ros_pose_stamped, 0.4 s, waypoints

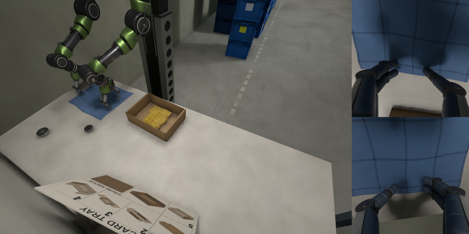R 445 -146 28, 5 0 -100, 100 4 5, 50, tips 0 -34 146, 12 33 147, -12 33 147. L 435 101 28, 5 0 -100, -100 -4 -5, 50, tips 0 34 145, 12 -33 147, -12 -33 147. Base. Camera 798 816 693, -54 -38 -76, -56 83 -2
right_pose: {position: {x: 0.4454, y: -0.1464, z: 0.0279}, orientation: {x: 0.692, y: 0.721, z: 0.016, w: 0.017}}
right_gripper: {position: 0.0498}
right_thumb: {thumb_x: 0.0000, thumb_y: -0.0338, thumb_z: 0.1458}
right_index: {index_x: 0.0115, index_y: 0.0329, index_z: 0.1467}
right_middle: {middle_x: -0.0115, middle_y: 0.0333, middle_z: 0.1468}
left_pose: {position: {x: 0.4353, y: 0.1010, z: 0.0280}, orientation: {x: -0.722, y: 0.691, z: -0.017, w: 0.018}}
left_gripper: {position: 0.0503}
left_thumb: {thumb_x: 0.0000, thumb_y: 0.0345, thumb_z: 0.1455}
left_index: {index_x: 0.0115, index_y: -0.0332, index_z: 0.1469}
left_middle: {middle_x: -0.0115, middle_y: -0.0327, middle_z: 0.1471}
base: {forward: 0.0000, left: 0.0000, turn_left: 0.000}

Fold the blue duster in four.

right_pose: {position: {x: 0.4439, y: -0.1471, z: 0.0151}, orientation: {x: 0.692, y: 0.722, z: 0.005, w: 0.009}}
right_gripper: {position: 0.0505}
right_index: {index_x: 0.0115, index_y: 0.0335, index_z: 0.1467}
left_pose: {position: {x: 0.4343, y: 0.1005, z: 0.0143}, orientation: {x: -0.723, y: 0.691, z: -0.010, w: 0.008}}
left_gripper: {position: 0.0511}
left_thumb: {thumb_x: 0.0000, thumb_y: 0.0344, thumb_z: 0.1455}
left_index: {index_x: 0.0115, index_y: -0.0338, index_z: 0.1469}
base: {forward: 0.0001, left: -0.0001, turn_left: 0.000}
